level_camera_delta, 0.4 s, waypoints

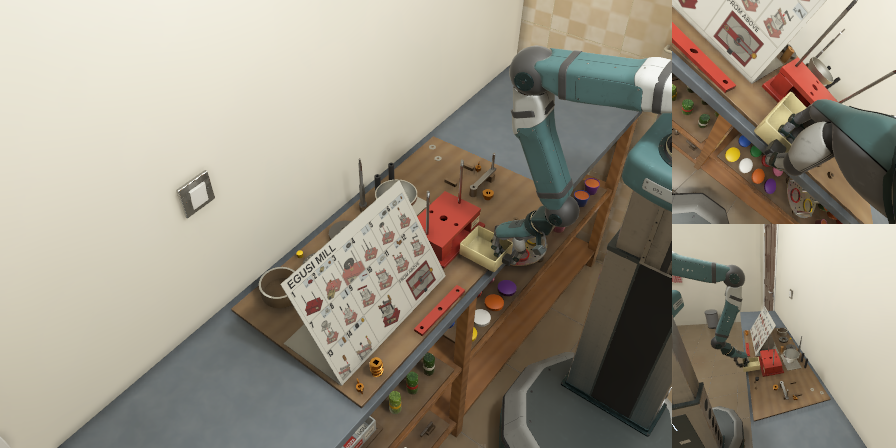R 340 1316 1147, 2 100 -3, -78 3 62, 20, tips 19 28 125, 24 63 125, 6 62 125. Base. Camera 1378, -6 71 70, 100 8 0

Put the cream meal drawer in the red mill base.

R486503511500500501485t502534486i497482493m499487494 B500500500
